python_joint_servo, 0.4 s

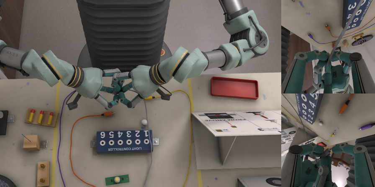R joints 67 41 -72 112 -105 67 37, 451 -24 127, 0 71 -71, -99 -9 -9, 23, tips 0 -20 132, 17 10 132, -17 10 131. L joints 58 30 -57 111 -121 84 55, 456 -20 139, 1 -71 -71, 98 13 -12, 7, tips 0 11 131, 11 -4 132, -10 -7 132. Torso joints 366. Base. Camera 840 8 1055, -38 4 -92, 3 100 3
right.servo_j([1.165, 0.715, -1.256, 1.962, -1.830, 1.171, 0.651])
right.gripper.move(0.023)
right.move_thumb(0.000, -0.020, 0.132)
right.move_index(0.017, 0.010, 0.132)
right.move_middle(-0.017, 0.010, 0.131)
left.servo_j([1.008, 0.528, -0.988, 1.945, -2.106, 1.458, 0.964])
left.gripper.move(0.007)
left.move_thumb(0.000, 0.011, 0.131)
left.move_index(0.011, -0.004, 0.132)
left.move_middle(-0.010, -0.007, 0.132)
torso.move(0.366)
base.move(0.000, 0.000, 0.000)

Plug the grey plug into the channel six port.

right.servo_j([1.166, 0.711, -1.256, 1.962, -1.831, 1.172, 0.655])
right.move_thumb(0.000, -0.021, 0.132)
right.move_middle(-0.017, 0.009, 0.131)
left.gripper.move(0.008)
left.move_thumb(0.000, -0.006, 0.117)
left.move_index(-0.015, 0.006, 0.107)
left.move_middle(0.013, 0.008, 0.107)
